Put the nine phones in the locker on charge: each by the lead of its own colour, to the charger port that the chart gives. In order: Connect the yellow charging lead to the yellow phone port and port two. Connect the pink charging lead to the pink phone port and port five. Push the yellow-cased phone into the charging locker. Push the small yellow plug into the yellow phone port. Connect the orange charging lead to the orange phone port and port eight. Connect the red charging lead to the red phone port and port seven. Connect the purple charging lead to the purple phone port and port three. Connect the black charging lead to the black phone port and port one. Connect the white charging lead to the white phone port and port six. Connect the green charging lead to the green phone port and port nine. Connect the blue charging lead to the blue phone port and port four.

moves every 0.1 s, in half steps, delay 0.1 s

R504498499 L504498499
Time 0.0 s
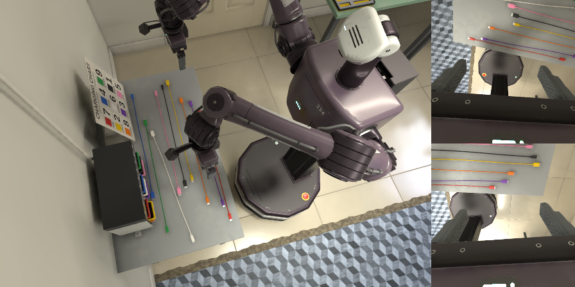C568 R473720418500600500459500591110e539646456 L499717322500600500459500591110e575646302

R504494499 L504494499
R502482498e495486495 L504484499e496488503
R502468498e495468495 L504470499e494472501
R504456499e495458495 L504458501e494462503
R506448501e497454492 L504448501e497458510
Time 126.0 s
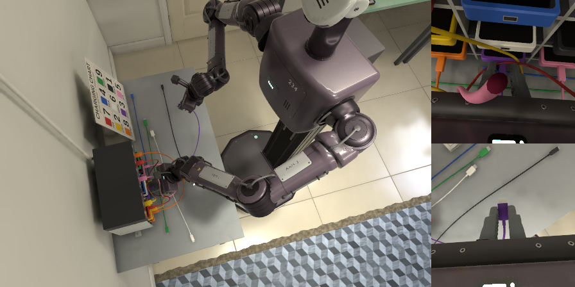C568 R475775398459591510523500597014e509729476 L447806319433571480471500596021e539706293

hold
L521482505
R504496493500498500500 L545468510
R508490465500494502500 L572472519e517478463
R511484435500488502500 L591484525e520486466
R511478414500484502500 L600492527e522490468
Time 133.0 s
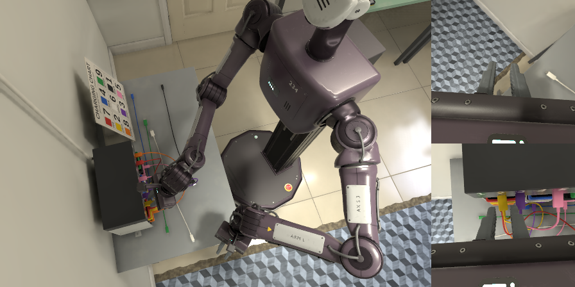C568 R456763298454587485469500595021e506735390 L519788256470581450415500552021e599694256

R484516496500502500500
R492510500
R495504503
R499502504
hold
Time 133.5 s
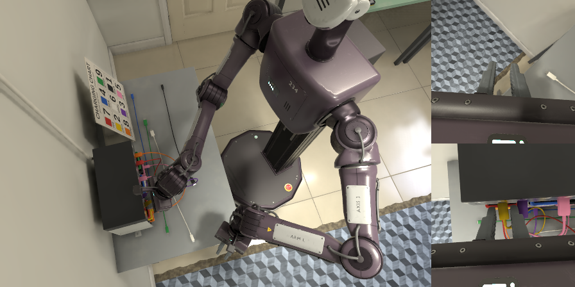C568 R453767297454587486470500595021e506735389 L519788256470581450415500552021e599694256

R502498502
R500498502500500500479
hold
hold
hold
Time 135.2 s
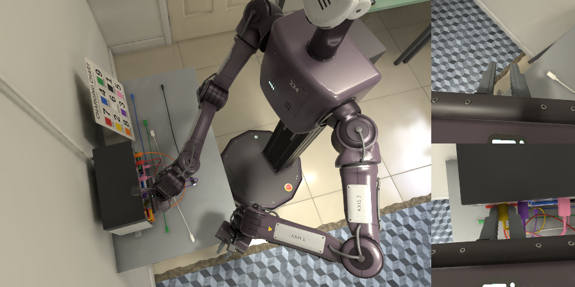C568 R452767296456589487472499596014e507733387 L519787256470581450415500552021e599694256

R484498498498500502500
hold
hold
R492498500
R500498502497500503510
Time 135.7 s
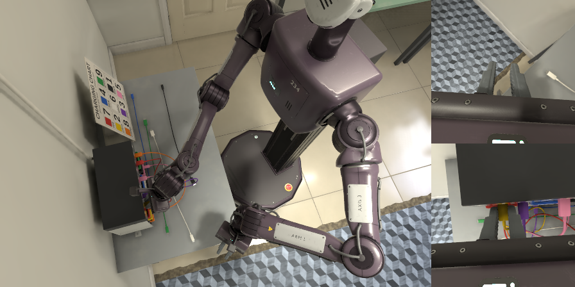C568 R452767296457589488472500596014e507733386 L519788256470581450415500552021e599694256

R501498504497500503507
hold
R499498504
hold
hold
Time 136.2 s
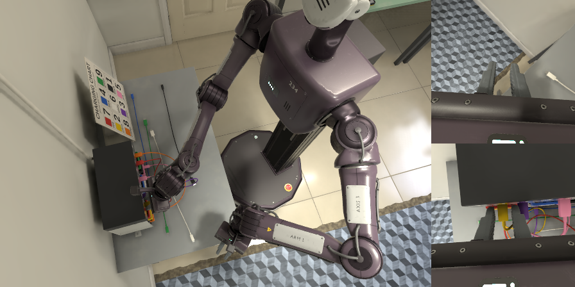C568 R452767296455589487472500596021e507734388 L518788256470581450415500552021e599694256

hold
hold
R521480509
R543464516500500502500
R569470522498500508500
R588484528497500514500
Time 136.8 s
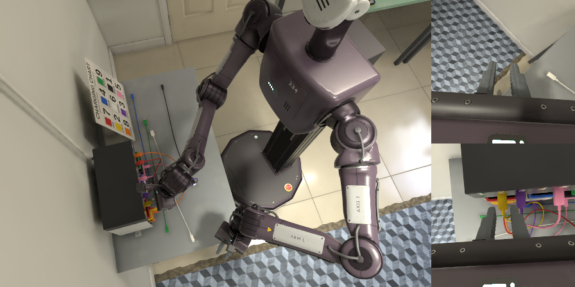C568 R458762298454588486472501596021e506735390 L518788256470581450415500552021e599694256

R597492533496500516500
R596496538496502516500
R584502556497510514500
R566508579497518512500
R533516598499526506500
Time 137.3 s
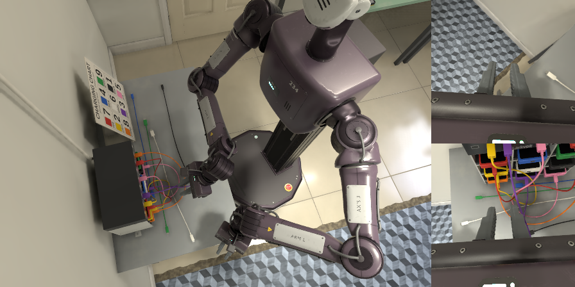C568 R483761310441580485476500597021e498736402 L519788256470581450415500552021e599694256

R506520610500532500500
R491522613501534496500
R484522613501534496500
R482524613501534496500
R482524613501536496500e502508580
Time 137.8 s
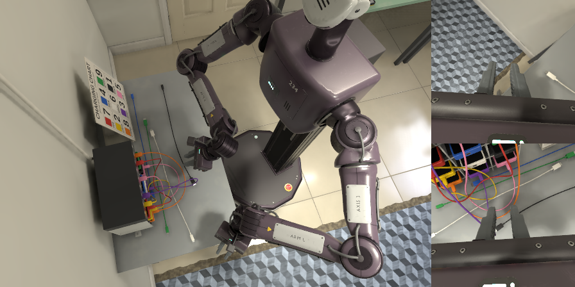C568 R483767339440580502505501600021e487731418 L518788256470581450415500552021e599694256

R482524613501536496500e524524594
R480524612500534498500e532524594
R479528610500534498500
R477530608498534498500
R476532605498534498500
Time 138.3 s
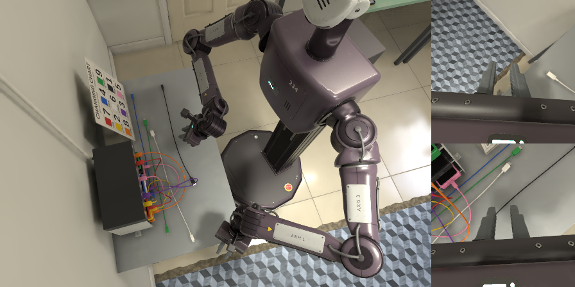C568 R476775372447582522540501592021e492733447 L519788256470581450415500552021e599694256

R476536603499534496500
R476536603498534498500
R475536601498532498500
R473536600498532498500
R471538600498532498500
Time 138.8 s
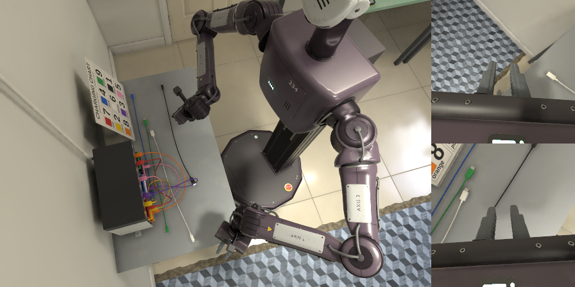C568 R469786400460584536567500575021e500730466 L519787256470581450415500552021e599694256

R467538597498532500500
R464538594498532500500
R459538591498530498500
R457540589498530498500
R456540586498530500500
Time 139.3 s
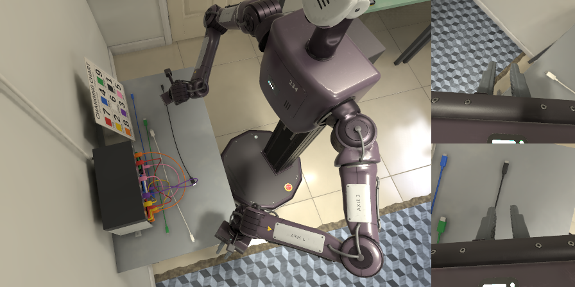C568 R457797426474586544586500551021e512735472 L518787256470581450415500552021e599694256

R454538584498528500500
R461534573498526500500
R470528559498520500500
R485516531500510500500
R496504507
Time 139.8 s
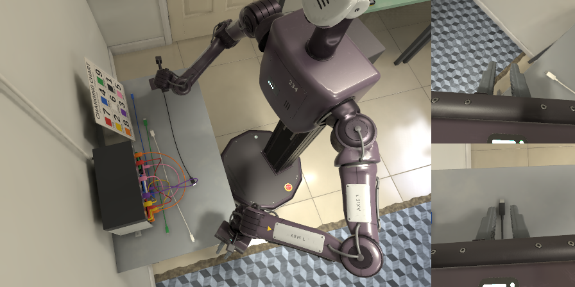C568 R448805443484587547595500533021e521744465 L518788256470581450415500552021e599694256

R498498498500500502500
R500498498
hold
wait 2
R502500498
R503500497
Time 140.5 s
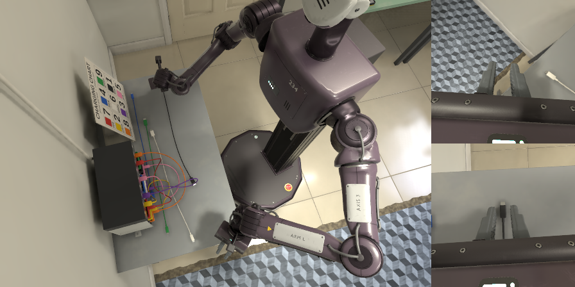C568 R448805443484587547595500532021e522744464 L518788256470581450415500552021e599694256

hold
hold
hold
R502504500510502502500
R500508500519504504500
R498510502525504508500
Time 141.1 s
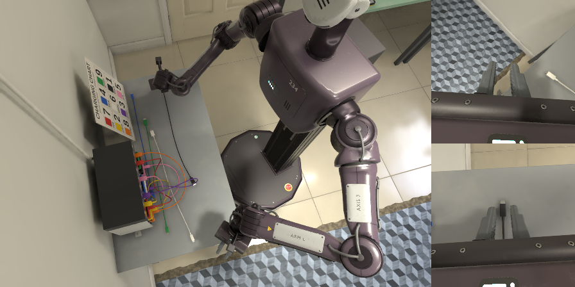C568 R448806443483584552595500531021e516742465 L519787256470581450415500552021e599694256

R499512504527504508500
R501512504527504508500
R501512504525504508500
R502516502517504506500
R502520500510502502500
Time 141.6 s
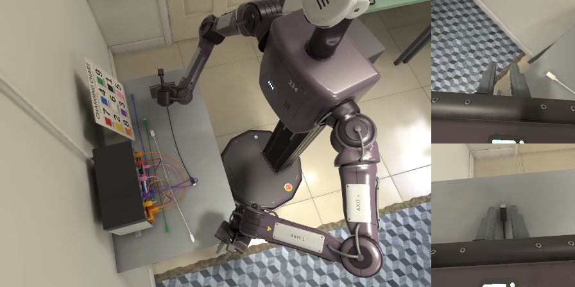C568 R447809443480568570596500528021e505737463 L518788256470581450415501552021e599694256

R502516498504500501500
R502508500502500500500
hold
R502500500
R502500500500500500479
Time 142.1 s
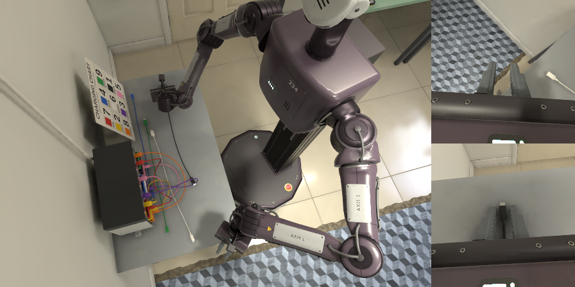C568 R447813443480564574596500527021e504738459 L518787256470581450415500552021e599694256

hold
hold
hold
hold
hold
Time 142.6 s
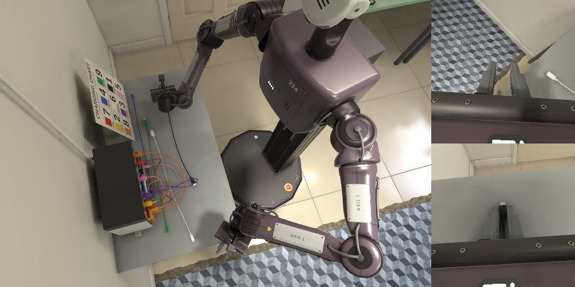C568 R447813443480564574596499527010e504738459 L518788256470581450415500552021e599694256

hold
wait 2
Le514520501
Le523534505
Le521532507
L500498500500500502500e521530509
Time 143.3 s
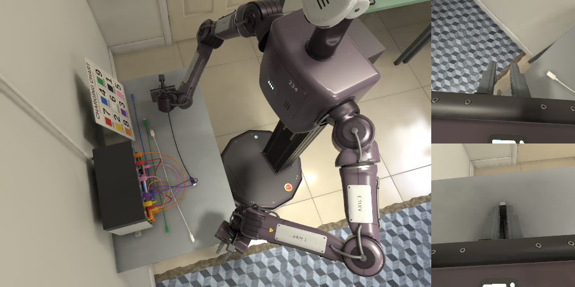C568 R447813443480564574596499527010e504738459 L519788256470581450415501552021e602698257

Le521530509
Le518532510
L502498502e518532512
Le518532512
Le515532514
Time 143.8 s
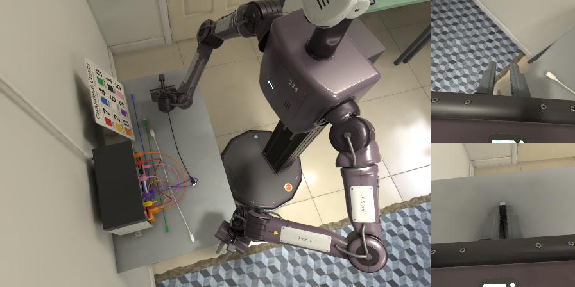C568 R447813443480564574596499527010e504738459 L518787256469581450415500552021e609707260

Le517532514
Le517532516
Le516534518
Le516536520
Le517536524
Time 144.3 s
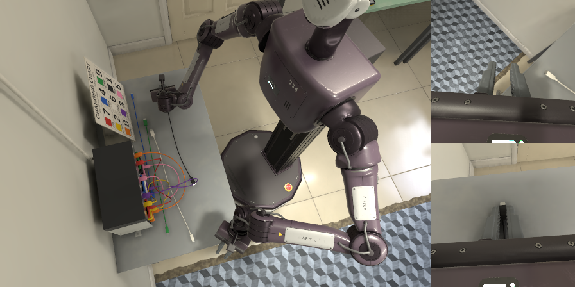C568 R447813443480564574596499527010e504738459 L518788256469581450415500552021e614716265

Le517538526
Le516538528
Le516538530
Le515538532
Le513538534
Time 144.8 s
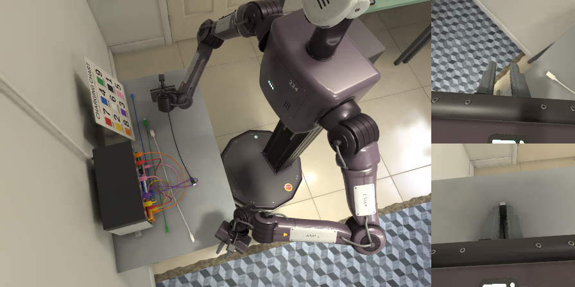C568 R447813443480564574596499527010e504738459 L518788256469581450415500552021e620726273

Le512536536
R502498500 L502498502500500500504e512534536
R518484500498500502500 L499502522e503528530
R543464502494502501500 L494508552500500498500e492520517
R569464502488506497500 L492512578502500498500e481516510
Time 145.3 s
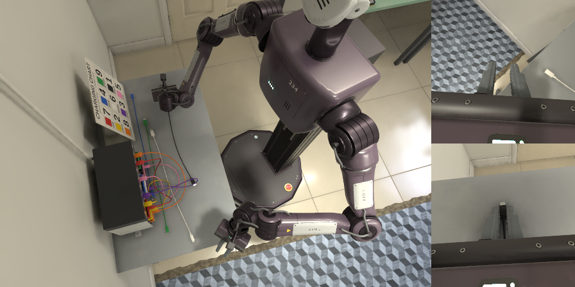C568 R450811443479565573596501527010e504737461 L518788260470581450415500552021e622734281

R594482495481508494500 L489512594502498498500
R610492486477510493500e540490548 L490514598502498498500
R611494482477512495500e551494545 L490516598504500499500
R609494480479512495500e545494537 L488518598504500499500
R608494478481514496500e540496530 L488518598505500497500
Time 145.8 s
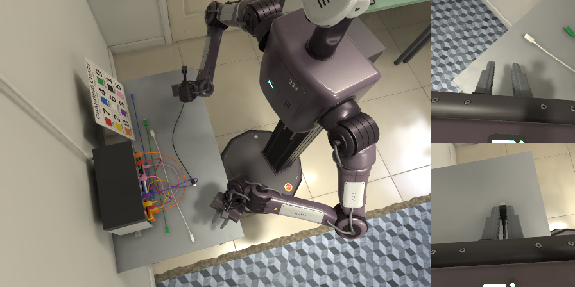C568 R476806440488579560598500519010e511731475 L514792285472583453414500552025e615737282

R606496477482514498500e537494525 L488516598505500497500
R606496477482514498500e540494523 L487516600
R608496484484512498500e535490525 L485516599504498499500
R608496494486510499500e525484524 L482516598505498497500
R607496506490510500500e529478527 L478518596505500497500
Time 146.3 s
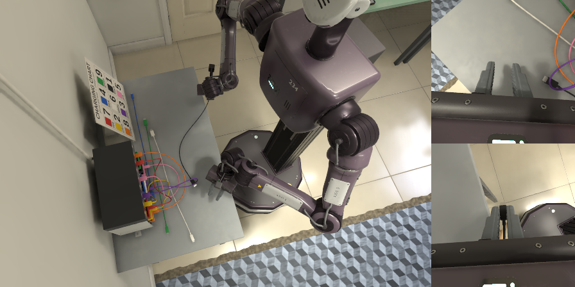C568 R506805435497588547600500507010e521728483 L510797313474586455414500550025e600743287

R605496518492508498500e530472529 L470516594504500499500
R602496528494506499500 L464516592504500499500
R599496535 L461516590505500497500
R590496535500504500500 L464514578
R577496532 L469512565504500499500
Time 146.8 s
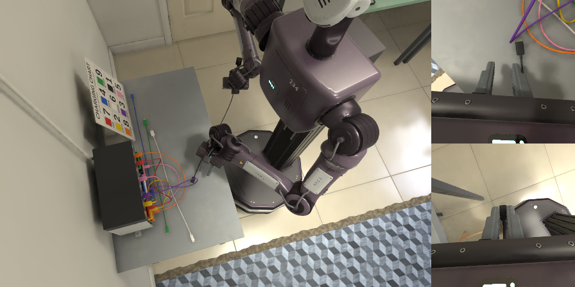C568 R535804443500591542600500500010e525718491 L499803340476588458413501550025e579749304

R551496520 L480506541
R521496505 L494502515
hold
hold
hold
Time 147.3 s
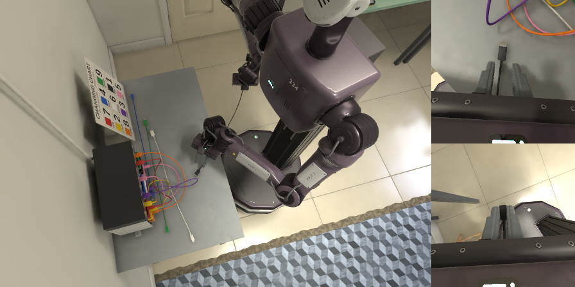C568 R542804446500591542600500499010e524715492 L496804345477588459413500550025e576749307

hold
hold
L502498498
hold
hold
hold
